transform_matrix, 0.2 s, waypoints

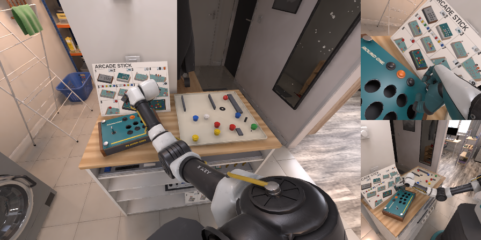R 677 -284 84, 0 0 -100, 99 -14 0, 19, tips 17 23 107, 17 71 108, 7 44 71, -10 40 62, -22 40 56. Base. Head -38 42. Camera 73 -53 610, 57 -46 -69, -61 -79 2
matrix: 0.137 0.991 0.002 0.677 0.991 -0.137 -0.005 -0.284 -0.005 0.003 -1.000 0.084; gripper: 0.019; thumb: 0.017 0.023 0.107; index: 0.017 0.071 0.108; middle: 0.007 0.044 0.071; ring: -0.010 0.040 0.062; little: -0.022 0.040 0.056
base: 0.000 0.000 0.000
head: -0.662 0.733

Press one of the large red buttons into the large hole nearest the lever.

matrix: -0.011 1.000 0.002 0.640 1.000 0.011 -0.003 -0.324 -0.003 0.002 -1.000 0.091; gripper: 0.017; thumb: 0.017 0.024 0.107; index: 0.017 0.069 0.108; middle: 0.007 0.044 0.074; ring: -0.010 0.040 0.064; little: -0.021 0.040 0.057
